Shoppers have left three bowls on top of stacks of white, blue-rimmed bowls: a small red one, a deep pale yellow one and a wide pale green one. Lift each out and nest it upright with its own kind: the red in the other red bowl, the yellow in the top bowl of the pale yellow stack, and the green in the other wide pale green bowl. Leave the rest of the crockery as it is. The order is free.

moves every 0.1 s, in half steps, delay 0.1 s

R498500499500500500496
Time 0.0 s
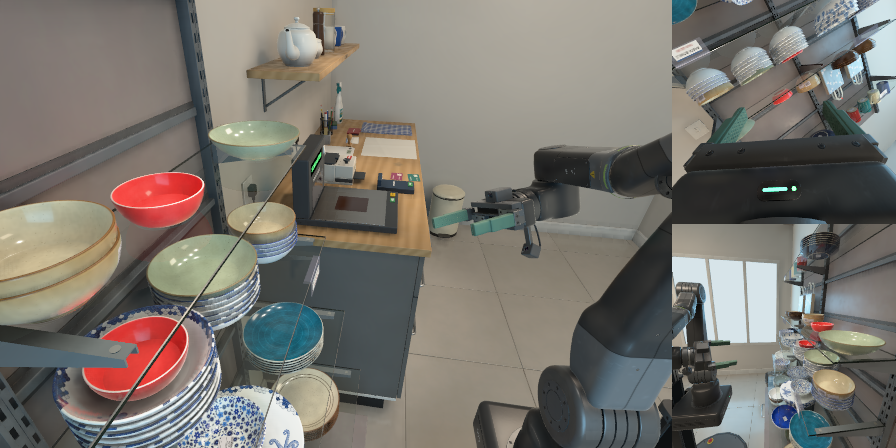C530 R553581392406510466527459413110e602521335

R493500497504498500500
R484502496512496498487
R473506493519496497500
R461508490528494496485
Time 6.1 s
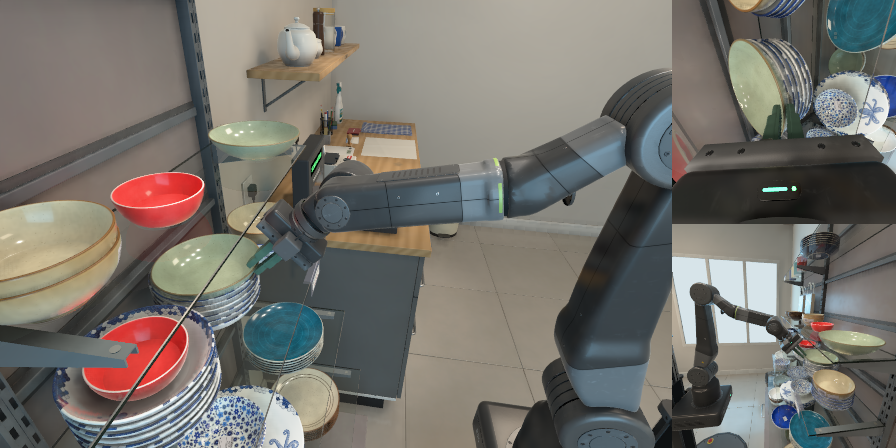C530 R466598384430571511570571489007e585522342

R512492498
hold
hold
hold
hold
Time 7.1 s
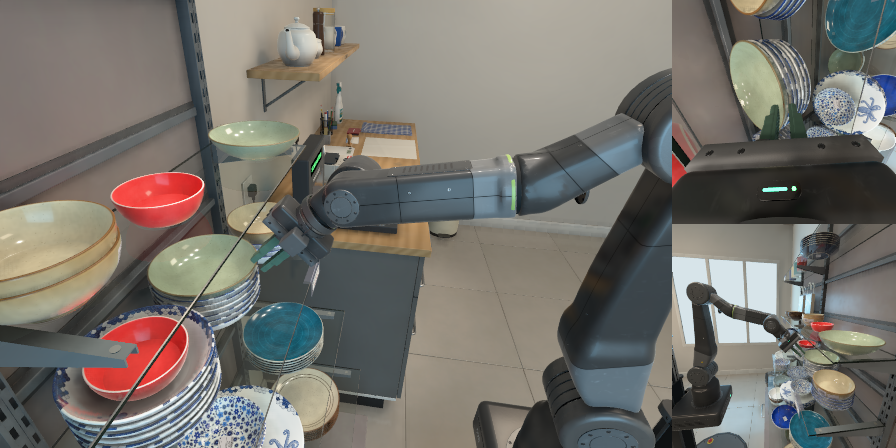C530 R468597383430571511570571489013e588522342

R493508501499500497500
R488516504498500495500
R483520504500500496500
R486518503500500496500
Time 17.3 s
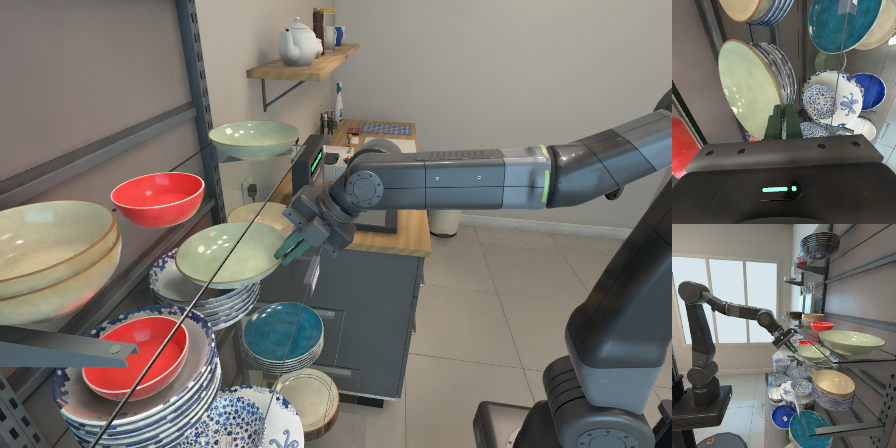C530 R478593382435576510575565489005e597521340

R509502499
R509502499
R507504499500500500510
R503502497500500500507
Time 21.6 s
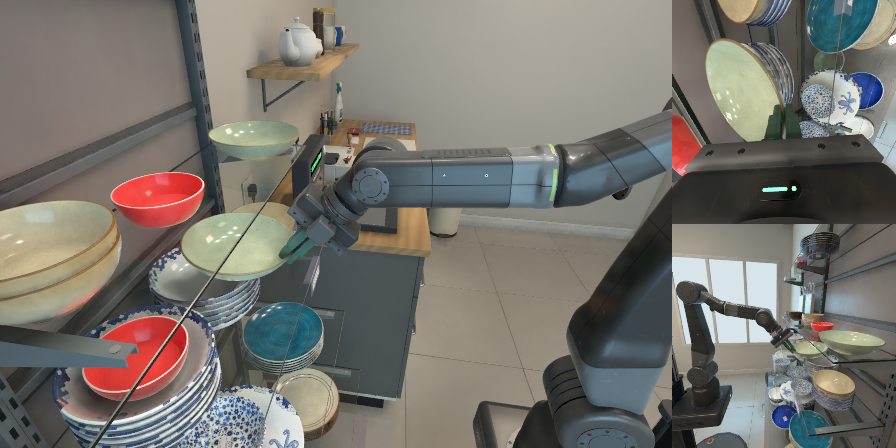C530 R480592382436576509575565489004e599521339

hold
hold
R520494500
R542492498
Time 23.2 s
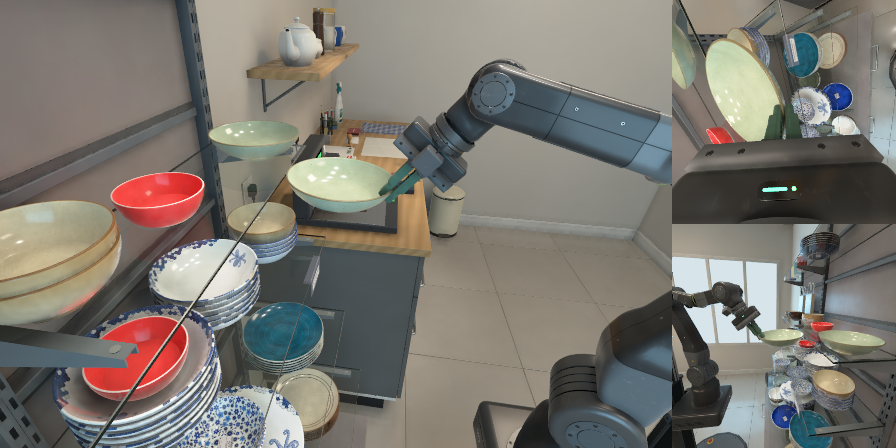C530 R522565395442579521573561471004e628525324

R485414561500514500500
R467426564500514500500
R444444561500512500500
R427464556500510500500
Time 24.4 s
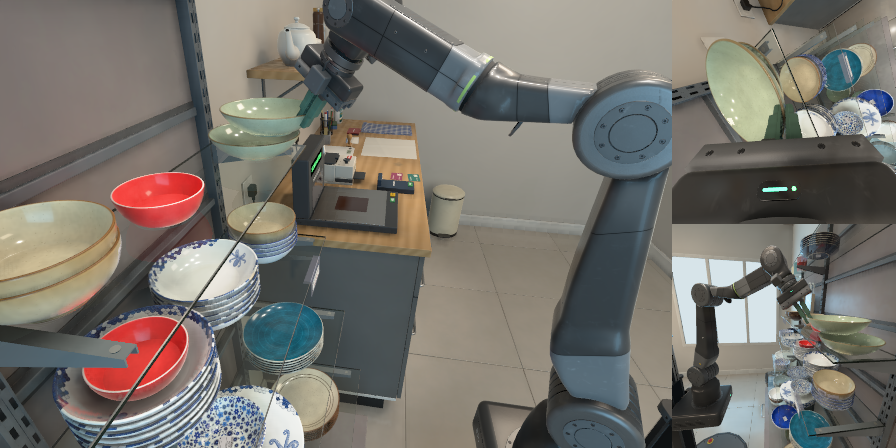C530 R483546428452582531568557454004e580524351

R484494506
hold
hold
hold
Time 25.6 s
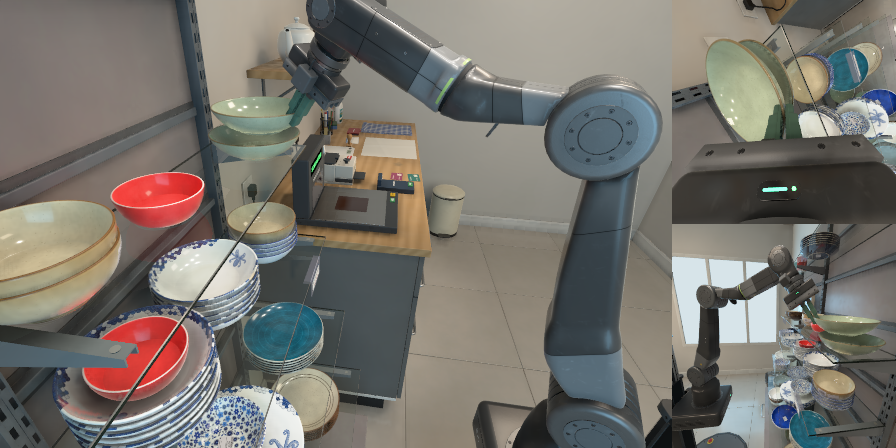C530 R479546430452582532568557454004e575526354

R476526516496498494500
R481530514498500495500
R491524505
R500518500
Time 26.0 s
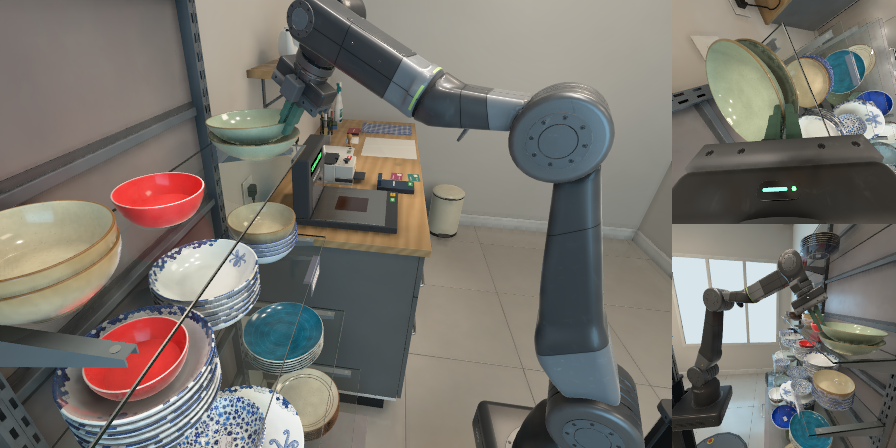C530 R474552433457586529571552453004e567528358

R503508497
R503504497500500500516
hold
hold
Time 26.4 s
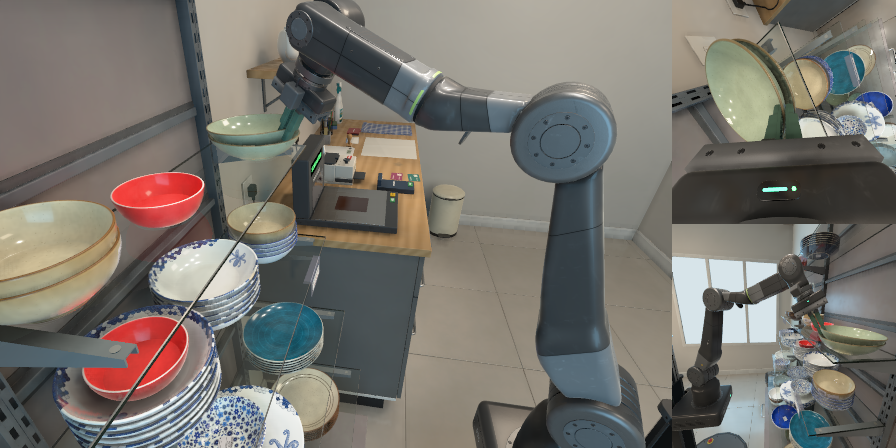C530 R475555433457586529571551453004e568528358

hold
hold
R503504497
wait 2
R507494494
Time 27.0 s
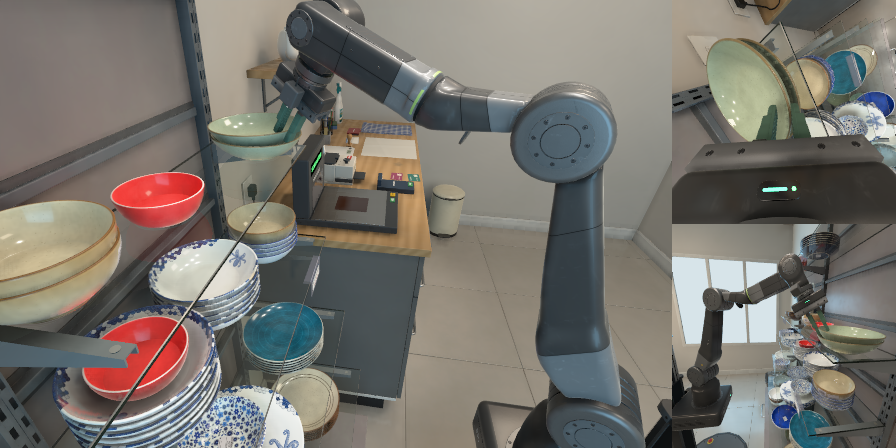C530 R474554434457585529571552453019e568528358

R512484492498500499504
R519482486
R526480485500500500504
R529474482503496499500
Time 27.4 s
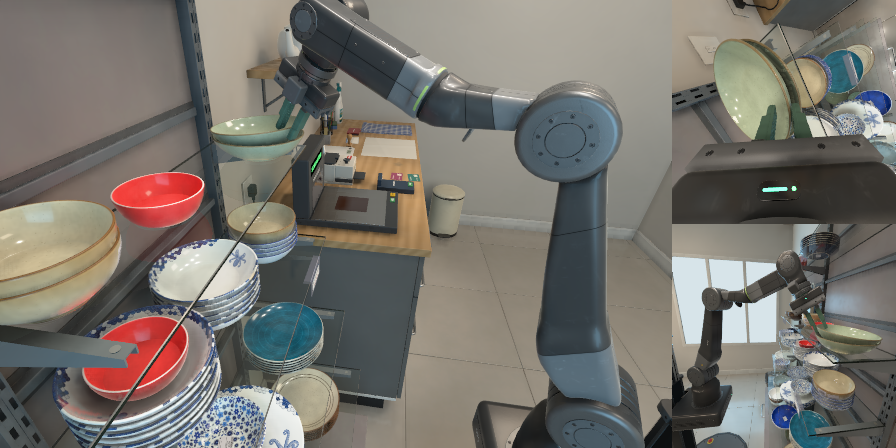C530 R477552432457586528571552453025e569528358

R530470484505492498500
R529478493513486495500
R529490499520480493500
R527500503523474492500
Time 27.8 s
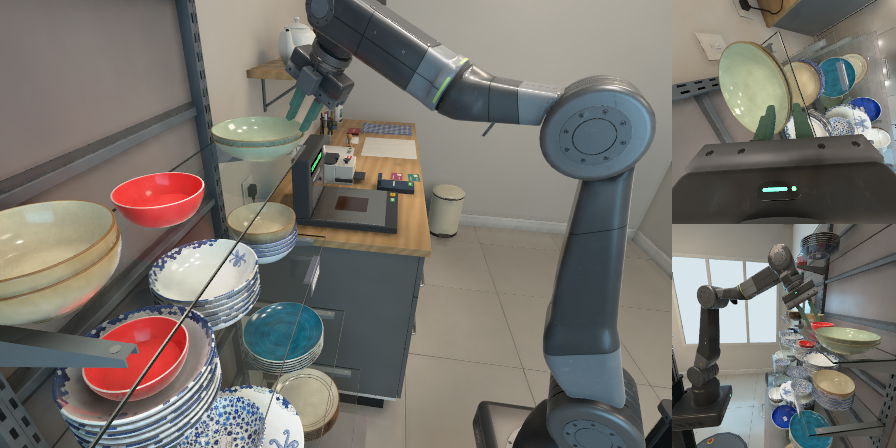C530 R483547430457585531576553462024e574526355

R526502504523474492500
R524514506523474492500
R520526504523474492500
R515546506523472492500
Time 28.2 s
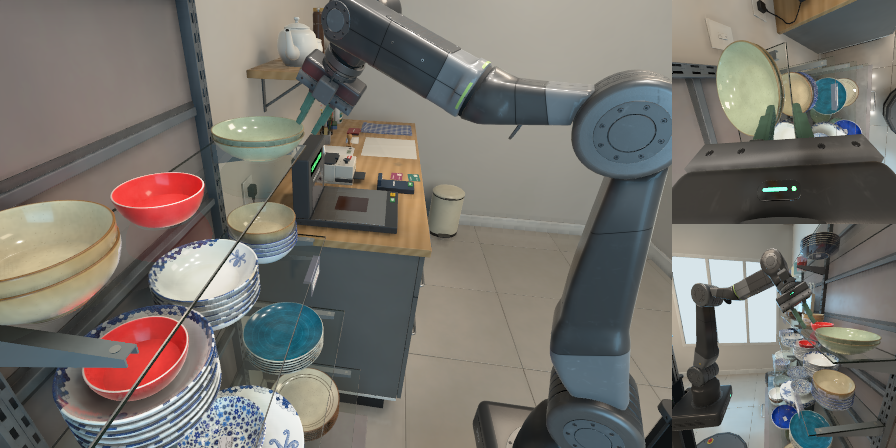C530 R487549431455582536584552487024e580524351

R510564506523472492500
R506574507523474492500
R506576507523474492500
R505576509523474492500
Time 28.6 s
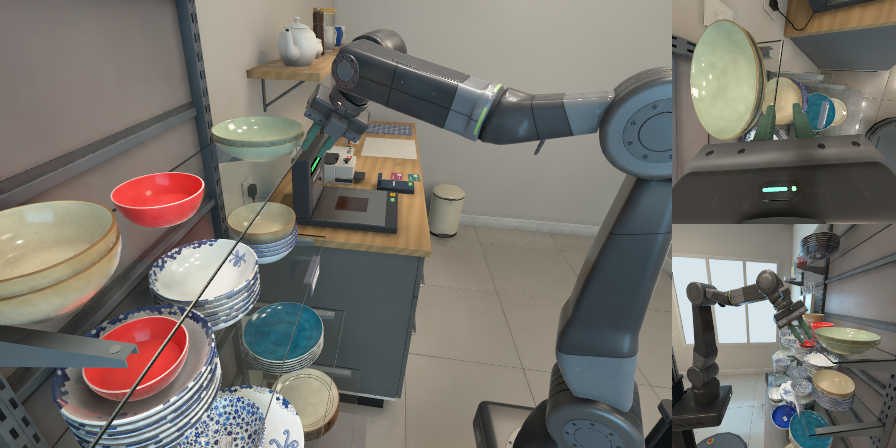C530 R489563433453578540588547513024e586523348

R505576509523474492500
R506576507523474492500
R504576506525474493500
R499570508525474491500
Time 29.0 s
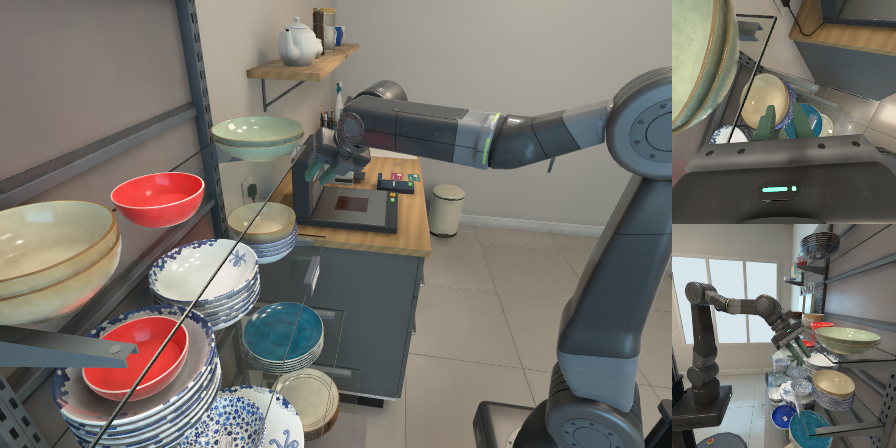C530 R490580435449574544585537537024e587522348

R492564510524474490500
R483552510521474491500
R478540510518476492500
R482526508515482495500
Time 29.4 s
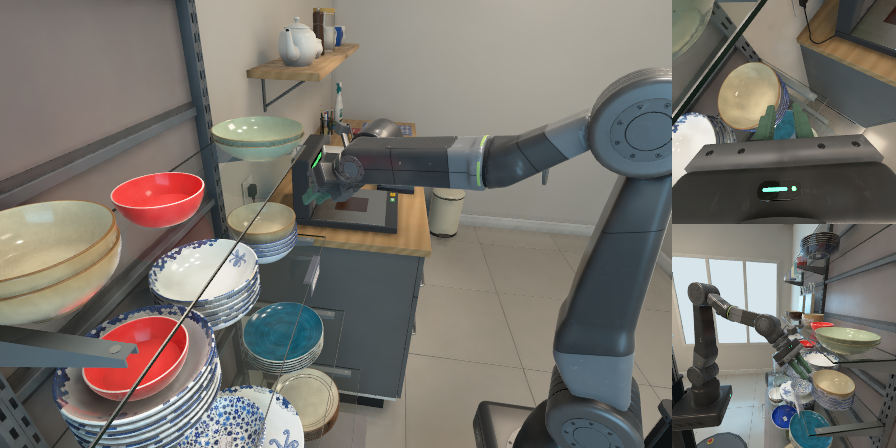C530 R487593437445570545578523558024e584523350

R487516505510490498500
R495506502504496500500
R498500499502498501500
hold
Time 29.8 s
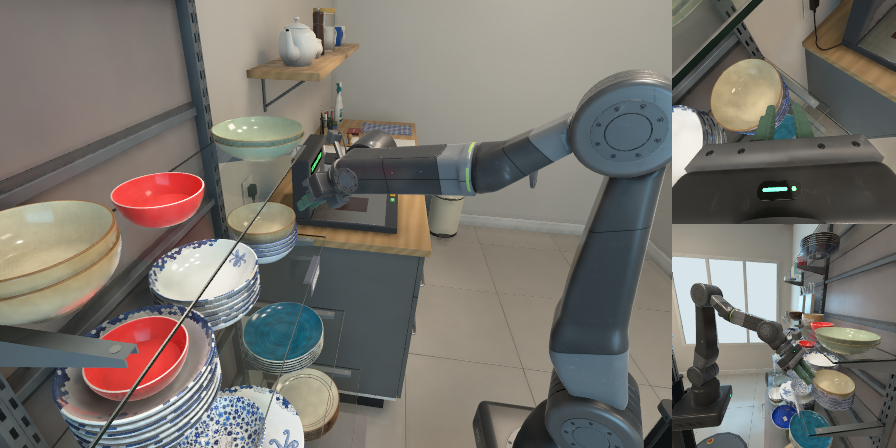C530 R485596439443569546574518565024e581524352

hold
R487502510
R471508523
R461516531
R458520532
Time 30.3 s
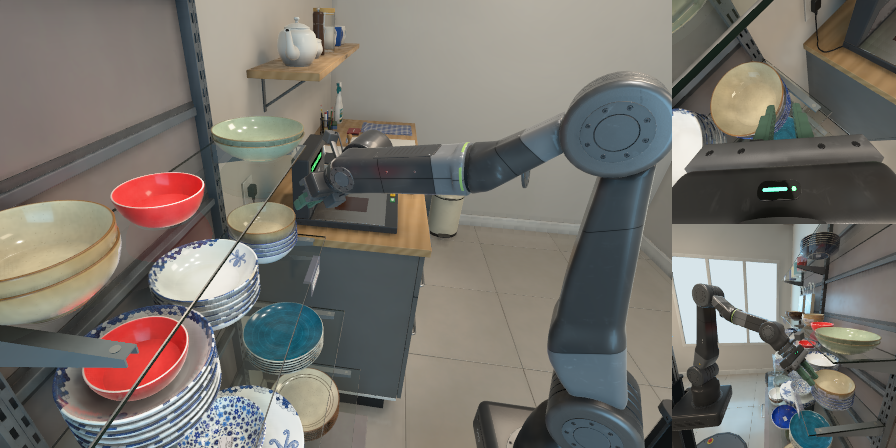C530 R482597441443568546574518565024e577525354

R465524527
R477524519
R486522512
R489520506
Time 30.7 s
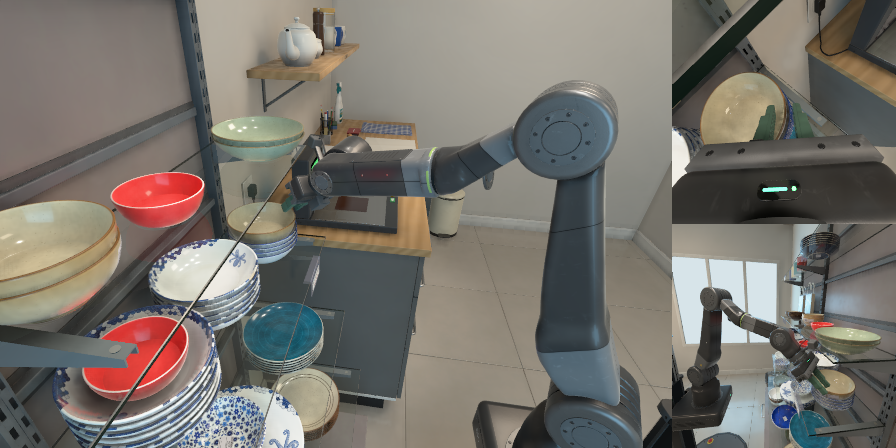C530 R474602447443569546574518565024e569528360

R494510504
R498502499
hold
R502498496500500500476
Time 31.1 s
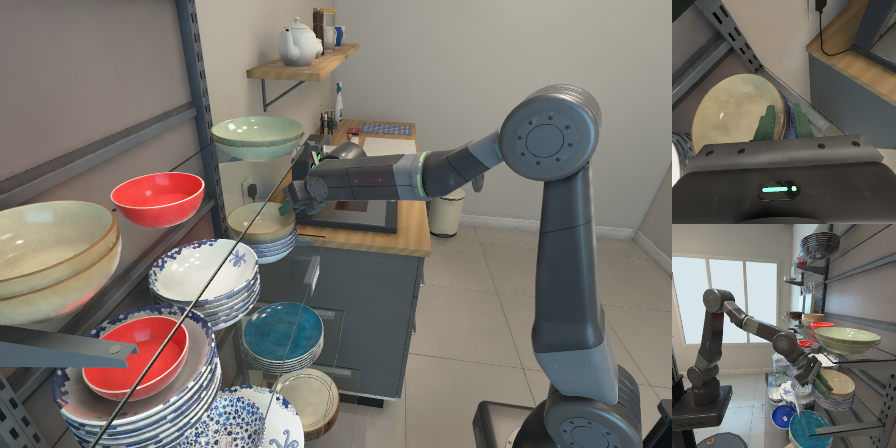C530 R472605449443568546574518565024e567530362

hold
R503498499
hold
hold
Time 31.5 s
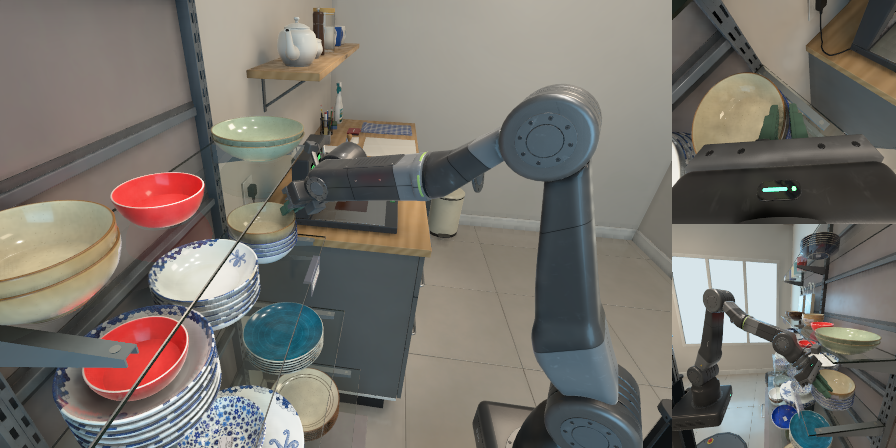C530 R472605449443568546574518565006e566530362

hold
hold
hold
R506490496
R510482496
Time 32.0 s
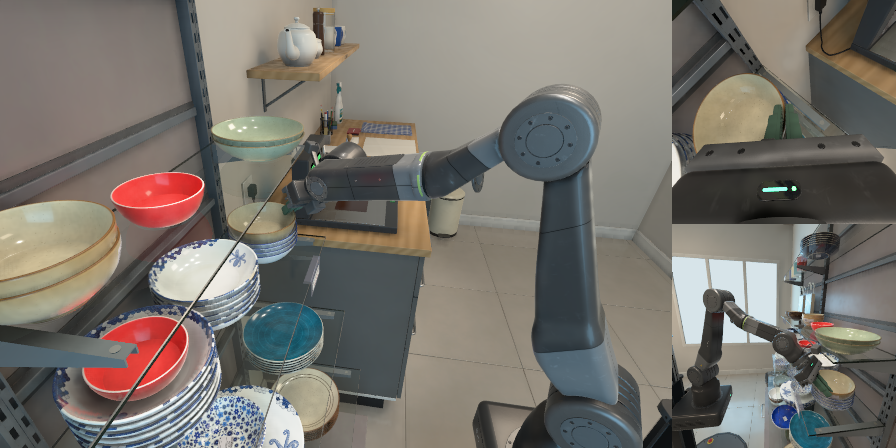C530 R472605449443568546574519565005e566530362

R515474495
R518472494
R515474495
R515478495
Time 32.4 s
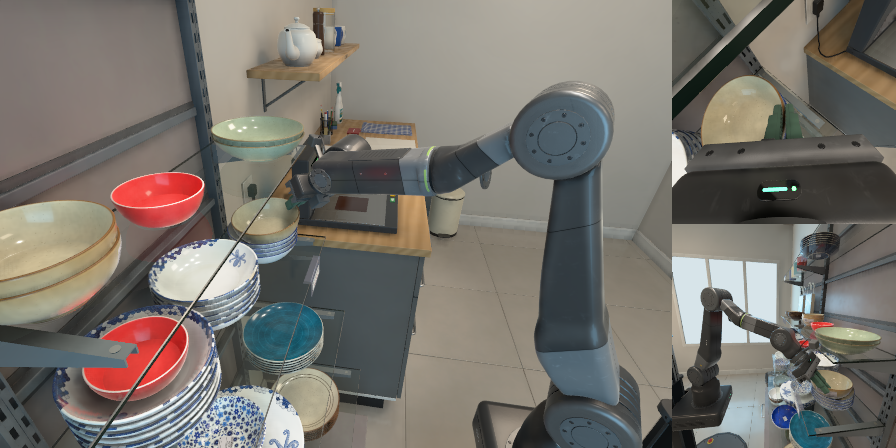C530 R475601448444569546574517565005e569528360

R510486496
hold
hold
hold
R506490496493500506500
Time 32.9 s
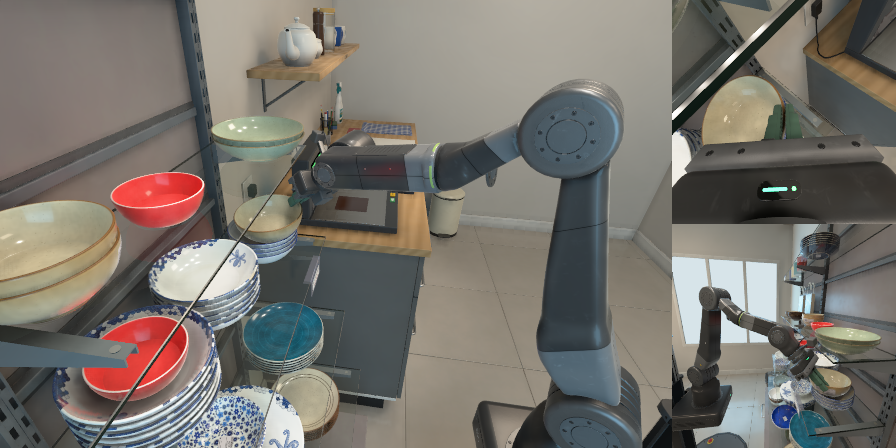C530 R476599448444569546574517565005e571528360

R510484496489500511500
R513478495486500512500
R511480494487500510500
R506486496
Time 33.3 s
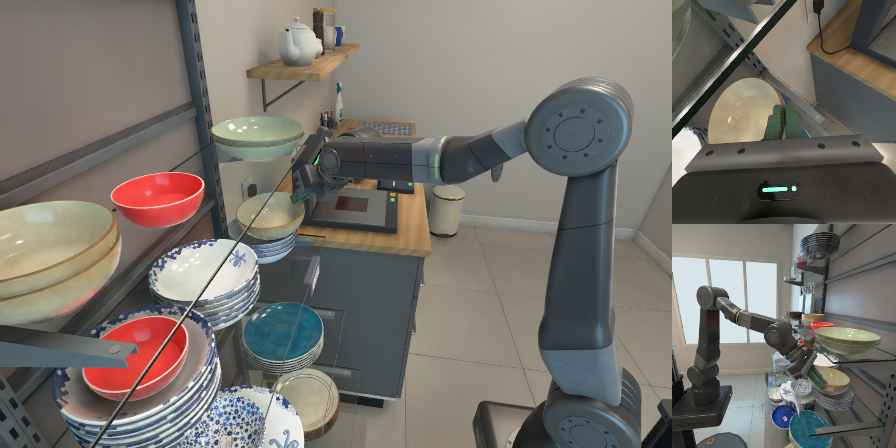C530 R478596448440569541573526563006e573527359

hold
hold
hold
R513488495
R525478491498500504500
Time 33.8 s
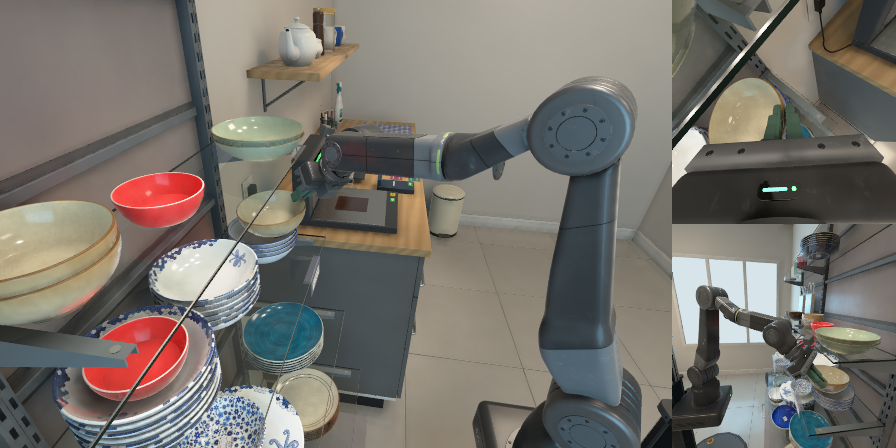C530 R478596448439569540573528563006e574527359

R540470488
R550470484500500500500
R561468469503498497500
R567470454509494493500
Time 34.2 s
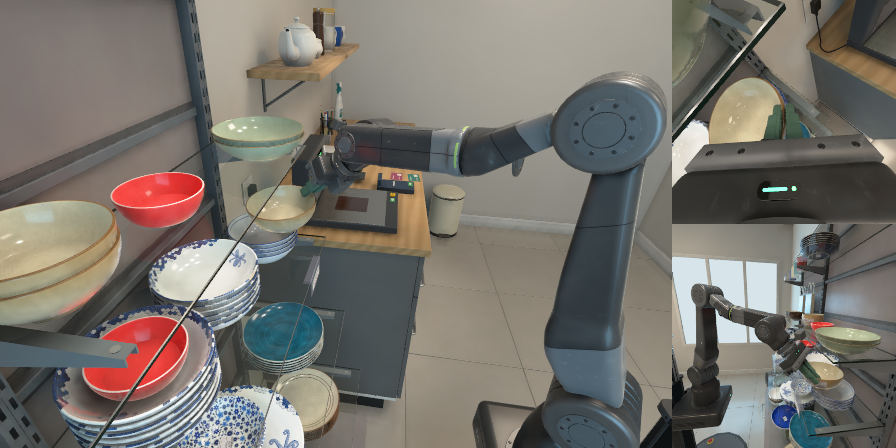C530 R485591446439569540572528563006e580525355

R571468445513494490500
R570468441511494489500
R565464438511492489500
R559458436510492491500
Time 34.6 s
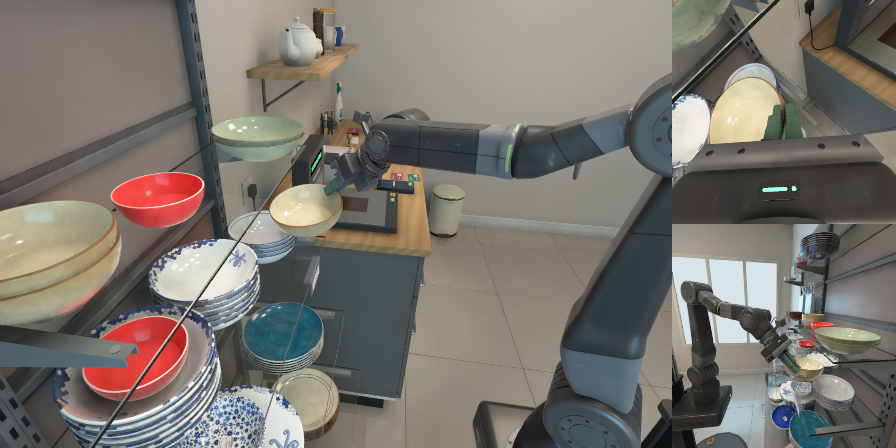C530 R500585435443570543571517568006e594521344

R544450432508494492500
R528442427506494496500
R509438428503492499500
R497434429499492502500
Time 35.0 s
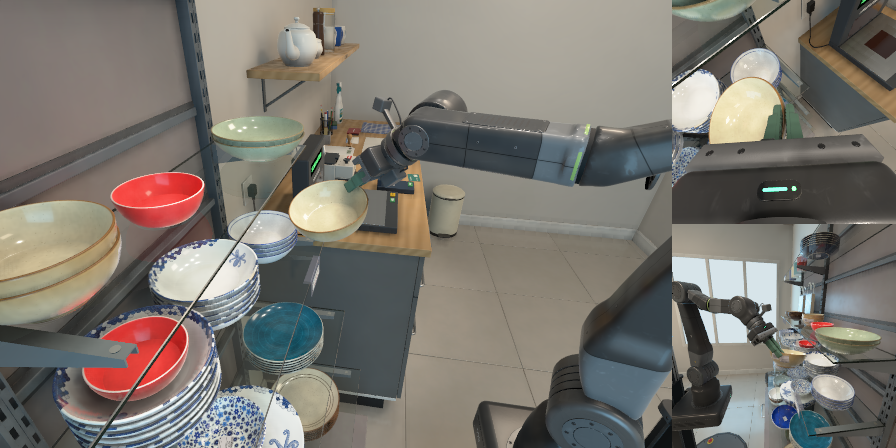C530 R509575421445571545568507573006e609521334

R488432430497494501500
R486432429497494501500
R486432429498494504500
R488432430498494504500
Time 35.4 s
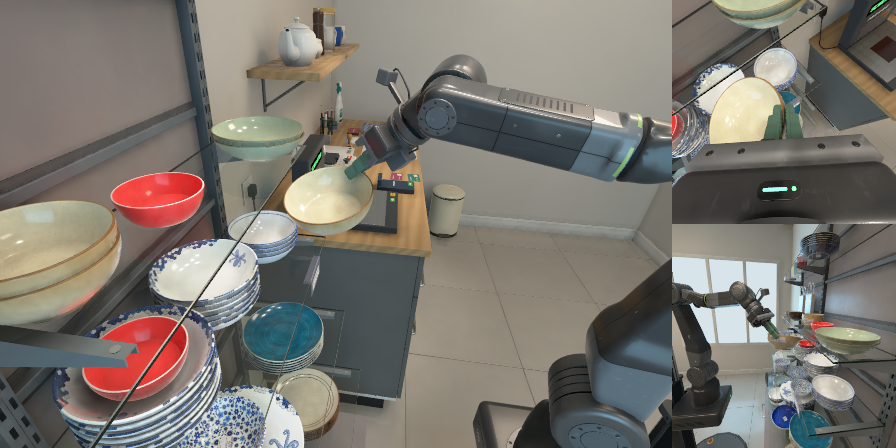C530 R508562406443571542565507576006e618522331

R488430430497494503500
R485430431497494503500
R485432431497494503500
R486432429498494504500
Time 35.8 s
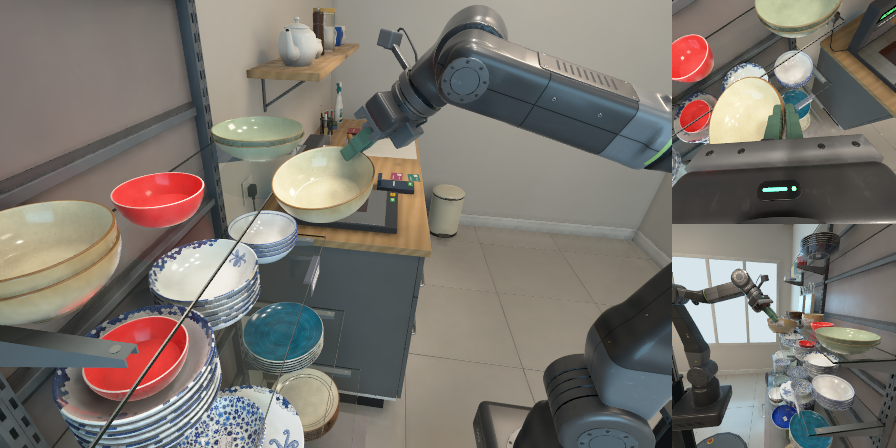C530 R505548392441571539561508578006e623523333

R484432428497494503500
R480434429497494503500
R468442430497494503500
R455452431494492504500
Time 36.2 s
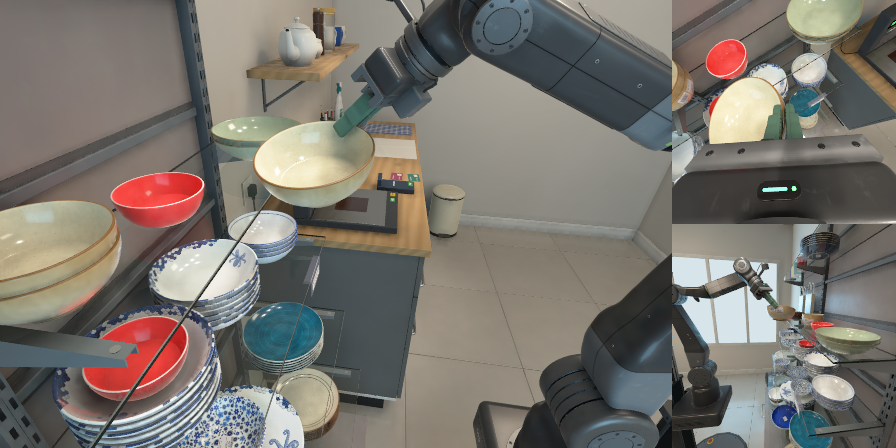C530 R502534377439571535558510581006e622523337

R437464437491494505500
R424478442491494507500
R414494451491494507500
R412504457489496506500
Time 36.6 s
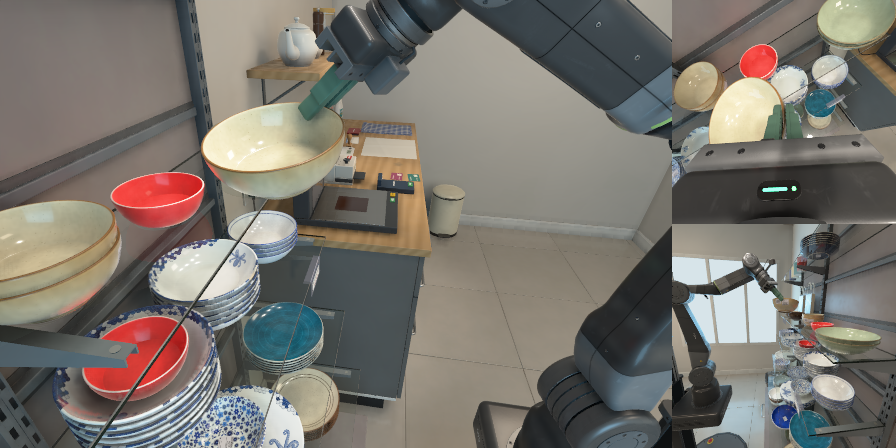C530 R490526364436571530554515583006e611521339

R410508460489496506500
R411508463491496507500
R412506466490496509500
R415508465488496508500
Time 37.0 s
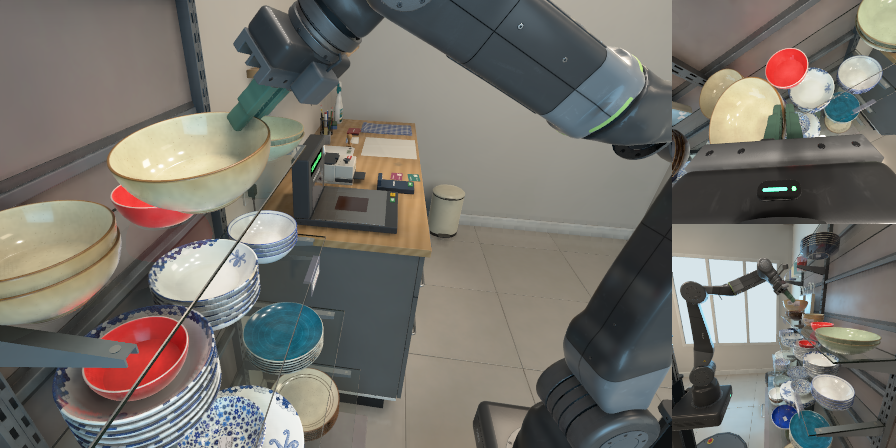C530 R470528356432570523551522583006e595521338

R413508464489496506500
R415506465489496506500
R421506467489496506500
R430506471491496507500
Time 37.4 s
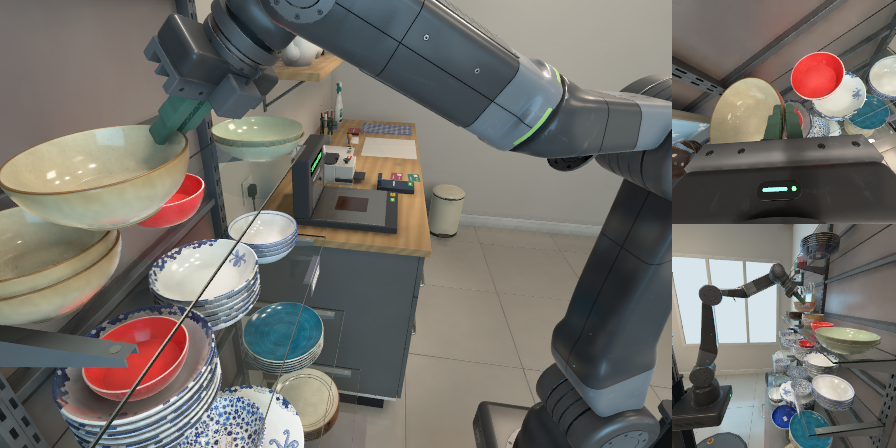C530 R451530349429569516548530582006e578524335

R449502477493496506500
R468500484496498505500
R487496495
R498496499497500503500
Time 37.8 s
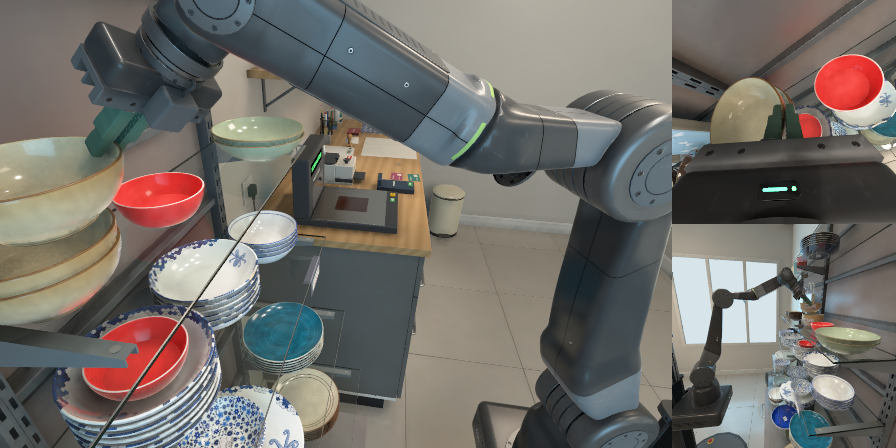C530 R439532344427567512545535582006e567527333

hold
hold
hold
hold
R505496504
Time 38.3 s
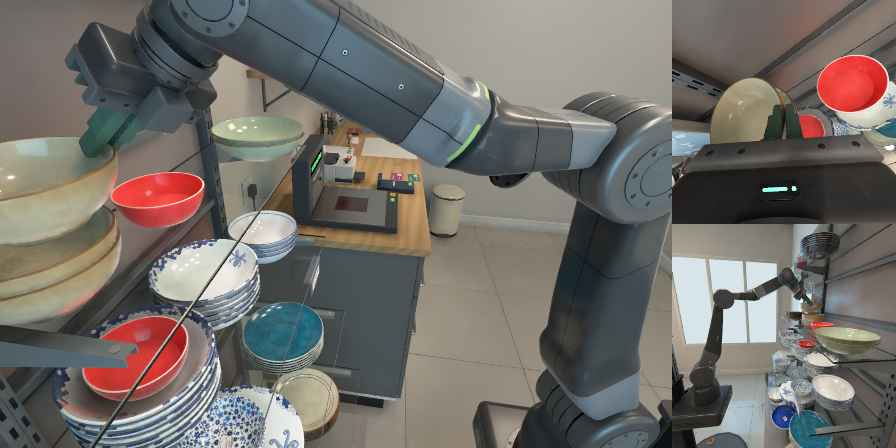C530 R438532343427567511545536582006e567527333

hold
hold
hold
R496508498497500501500
R487522499495502502500
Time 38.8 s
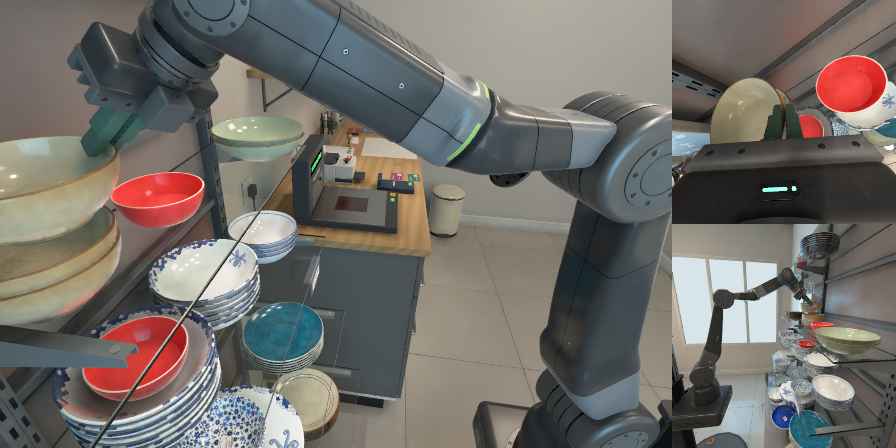C530 R438532344427567511545536582006e567527333

R480534500
R478536500497502503500
R486532498497502503500
R494526498
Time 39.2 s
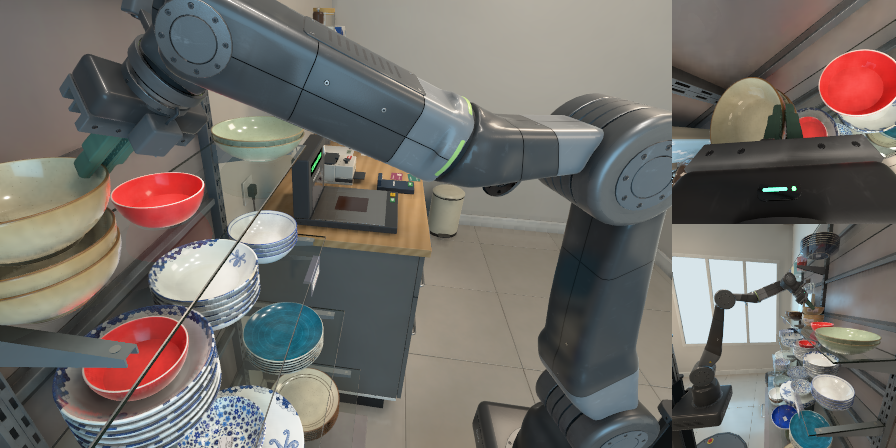C530 R434539344426567511546537581006e565528333

R502520501
R504516502497500501500
R504508502
R503504499500500500518
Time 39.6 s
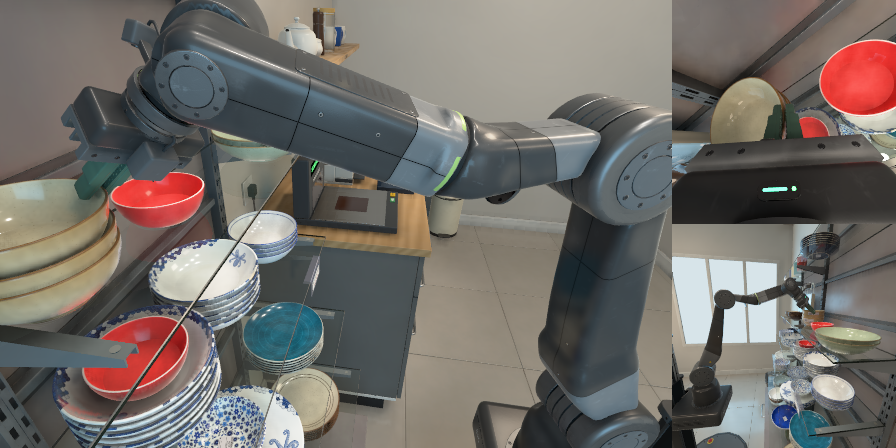C530 R432545344426567511546538580006e565527333

hold
hold
hold
hold
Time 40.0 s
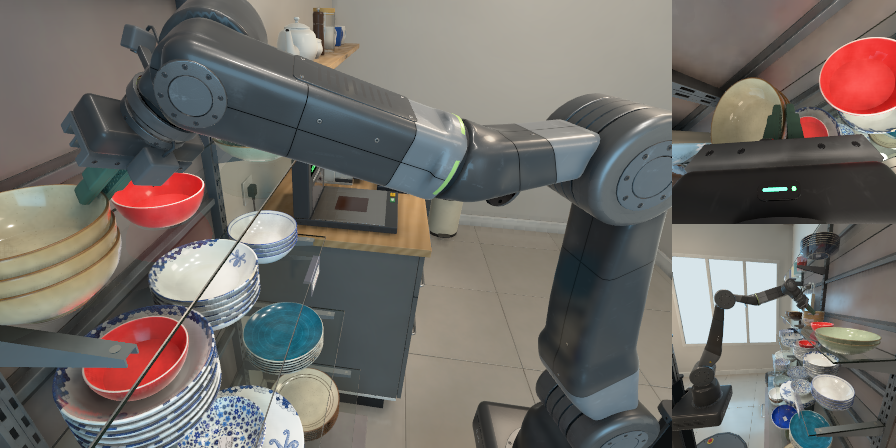C530 R432545344426567511546537580018e565527333

hold
hold
hold
hold
R511482500
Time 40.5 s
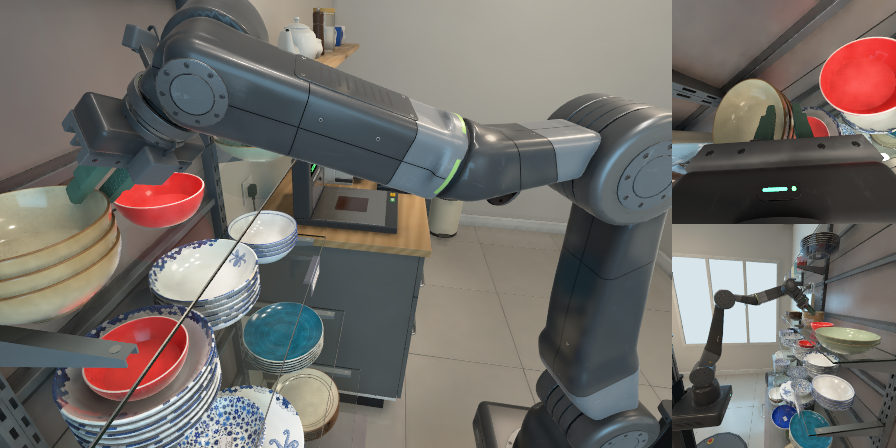C530 R432545344426567511546538580024e565527333

R522466498
R536456496
R550458495502502501500
R573470491505506504500
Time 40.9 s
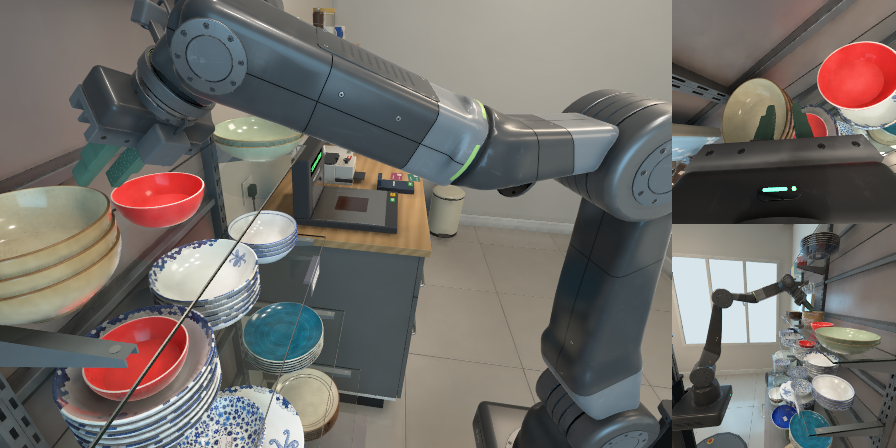C530 R437539343426566511546538580024e568526333

R596490488508508508497
R608498486508508508500
R606506486508508506500
R594528487512508507500
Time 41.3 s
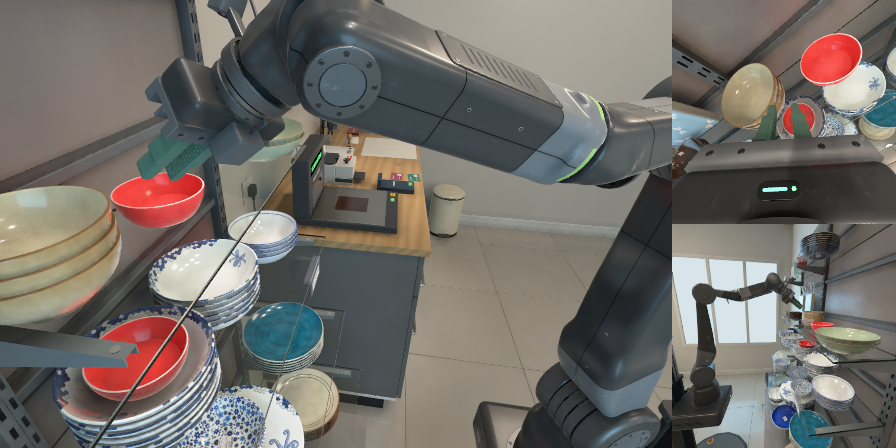C530 R457536340424562519549536579021e588522335

R581552488513510510500
R553576492513512510500
R526594496511512509500
R508604497511510509500
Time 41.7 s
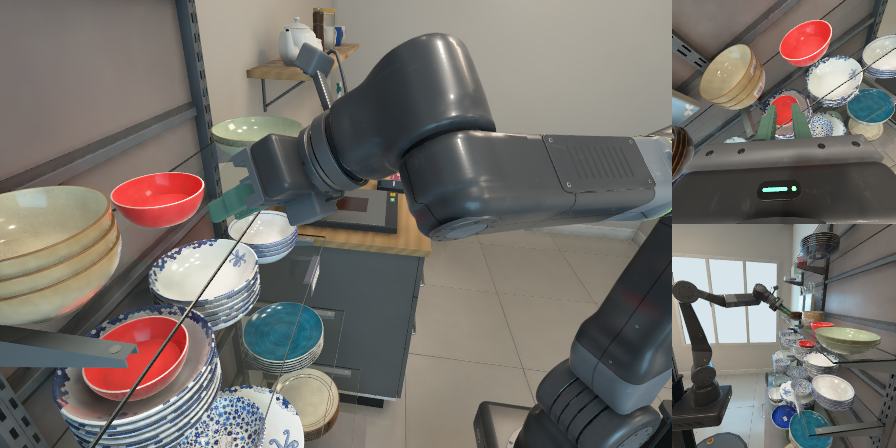C530 R472549337422554531553532579021e606521340

R503604499513510510500
R498604499513512510500
R490600498513512510500
R471586501511510509500
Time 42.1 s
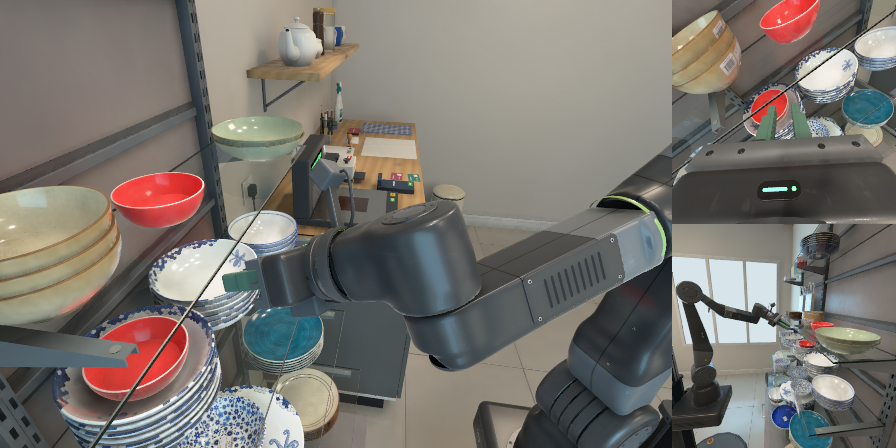C530 R472571337421545542557528577021e603521339

R453568504511508509500
R452544506508508508500
R464524504504504506500
R483508504503502503500
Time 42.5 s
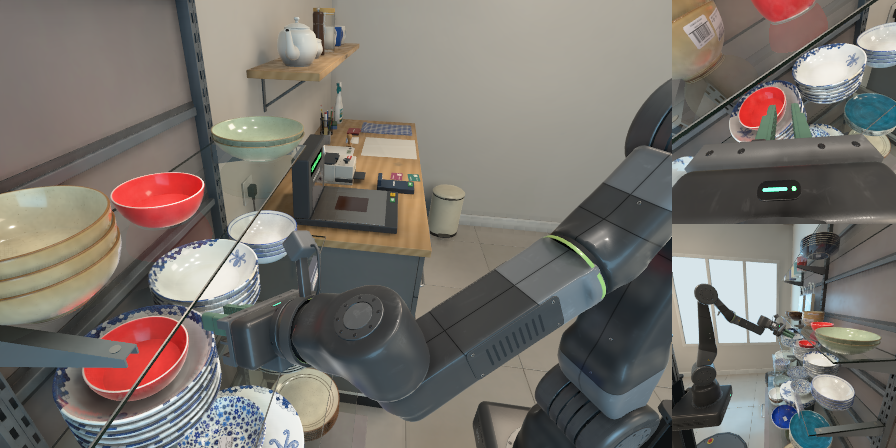C530 R463584337422537550560526576021e587522333

hold
hold
R502498501
R499500502
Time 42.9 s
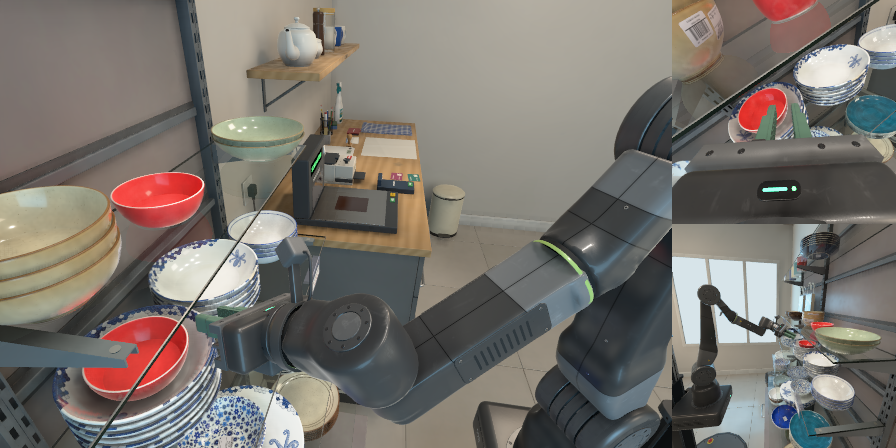C530 R462585337421536550560526576021e584523333

R488508508
R476518516
R461530525
R454536528
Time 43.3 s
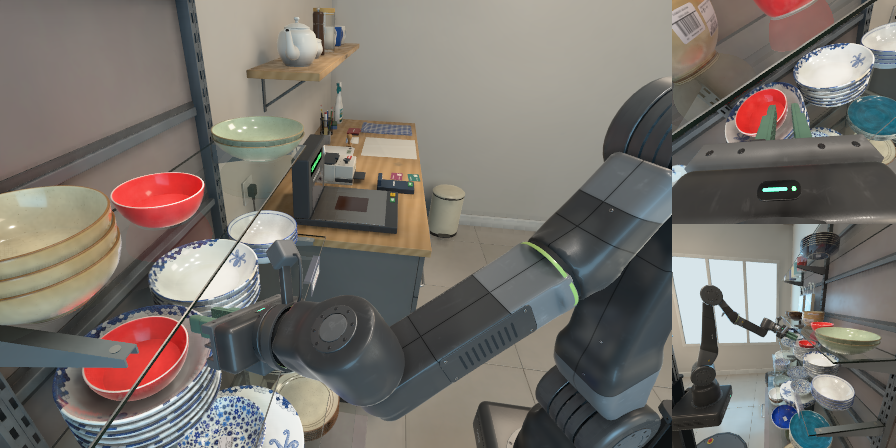C530 R458588340422536550560526576021e581523332

R453536530
R456532527
R465526522
R473520517
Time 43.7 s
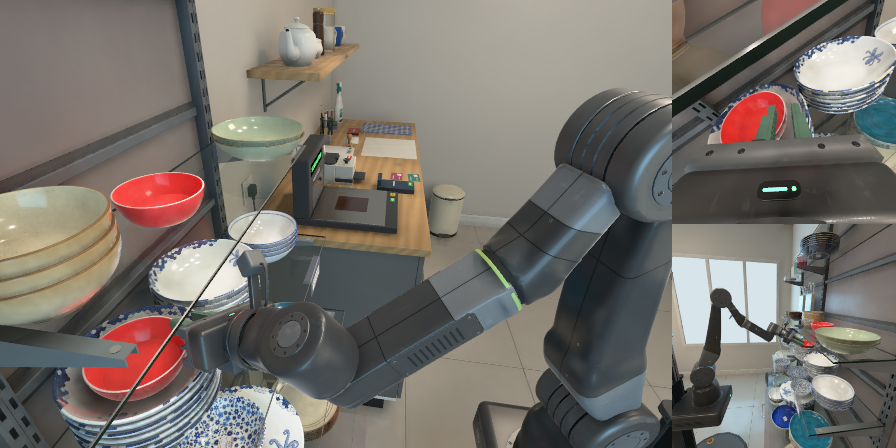C530 R448595346422536550560526575021e570526332

R480516516
R484512513
R491506507
hold
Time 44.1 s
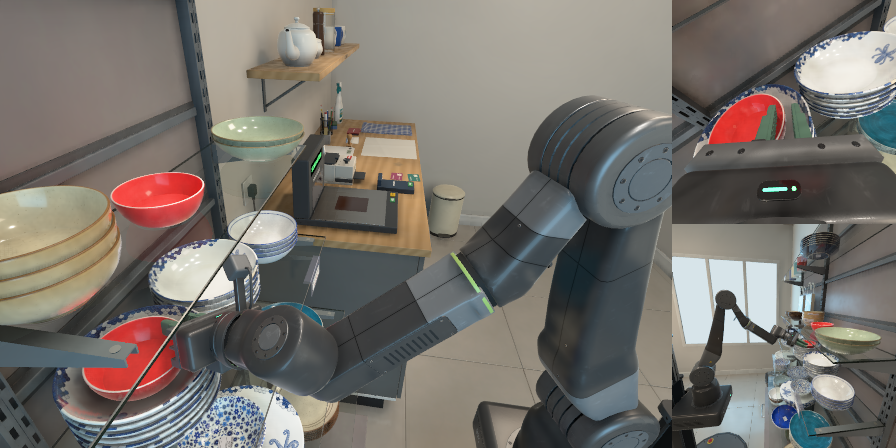C530 R443599349422536550560526575021e564528333

hold
R504498500500500500479
hold
hold
hold
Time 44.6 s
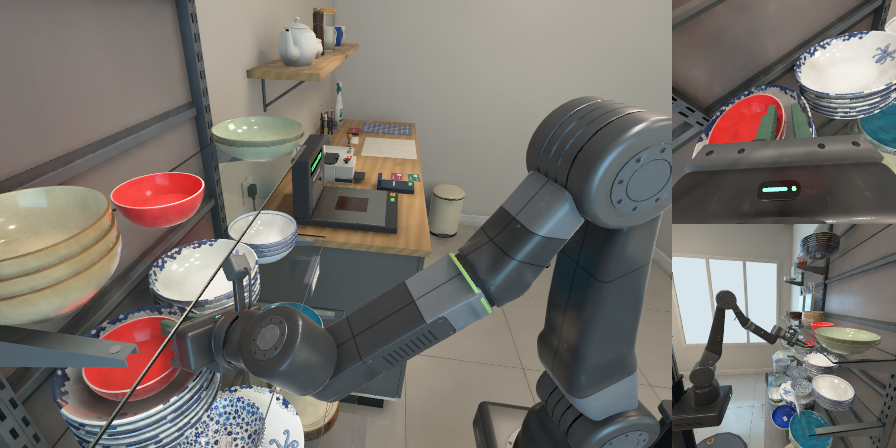C530 R443599349422536550560526576021e564528333

hold
hold
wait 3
R502500501
hold
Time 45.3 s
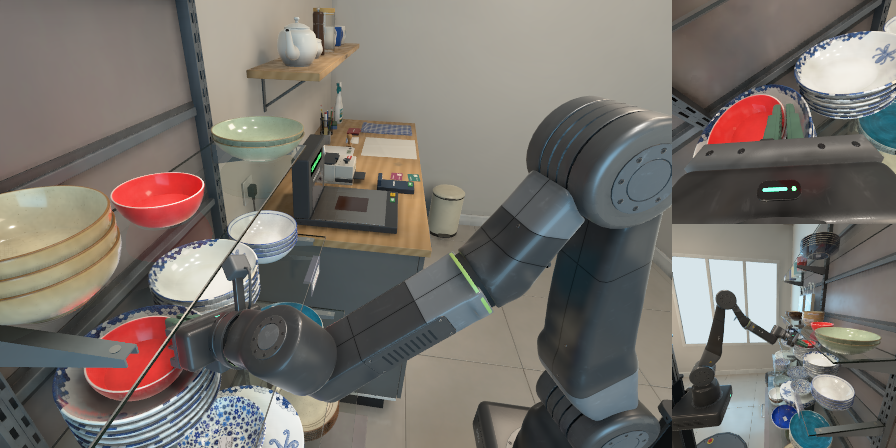C530 R443599349422536550560526575006e564528333

hold
R508494501
R513486499
R520478498
